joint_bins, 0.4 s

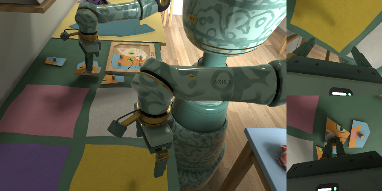R joints 29 -12 0 64 138 102 146, 505 -142 812, 9 1 -100, 14 -99 0, 12. L joints 32 46 -42 87 84 -102 57, 438 352 864, -1 0 -100, 0 -100 0, 110. Torso joints 430. Base. Camera 581 631 1307, -30 -70 -65, -94 35 5

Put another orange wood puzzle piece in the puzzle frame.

91 142 117 191 124 164 99 16 128 128 128 128 128 128 128 255 128 128 128 128
